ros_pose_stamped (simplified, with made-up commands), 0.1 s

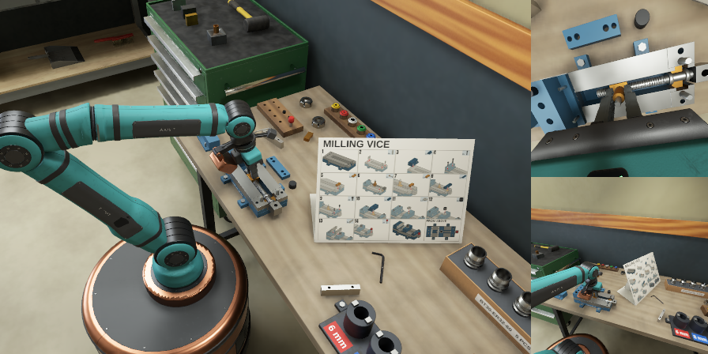R 334 -56 883, 19 0 -98, -1 -100 0, 18. Camera -142 -941 1842, 36 62 -70, 87 -50 1
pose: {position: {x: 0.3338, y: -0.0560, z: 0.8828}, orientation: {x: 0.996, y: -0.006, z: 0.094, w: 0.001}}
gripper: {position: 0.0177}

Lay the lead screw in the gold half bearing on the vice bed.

pose: {position: {x: 0.3334, y: -0.0567, z: 0.8822}, orientation: {x: 0.996, y: -0.006, z: 0.094, w: 0.001}}
gripper: {position: 0.0277}
